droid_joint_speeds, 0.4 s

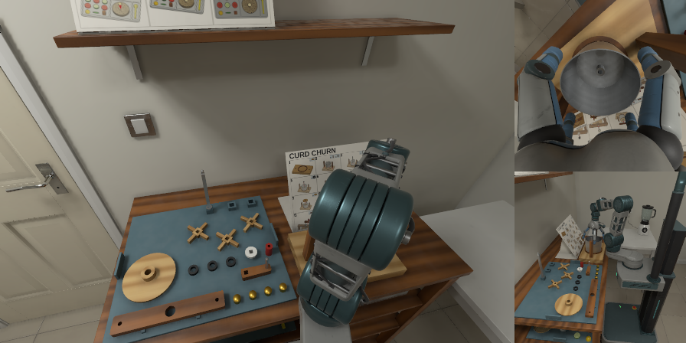R joints 21 27 -20 132 -2 63 -55, 384 -234 158, 6 -4 -100, 99 16 6, 160, tips 0 -90 157, 90 0 158, 0 89 157, -90 0 158. Torso joints 584. Base. Head -13 38. Camera 24 143 709, 77 -18 -62, -23 -97 0

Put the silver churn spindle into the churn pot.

[-0.02, -0.01, -0.01, -0.10, 0.00, 0.11, 0.03, 0.15, 0.000, 0.031, 0.000, -0.030, 0.000, -0.001, 0.000, -0.033, 0.000, 0.031, 0.000, 0.000, 0.000, 0.000, 0.000, 0.000, 0.00, 0.00]
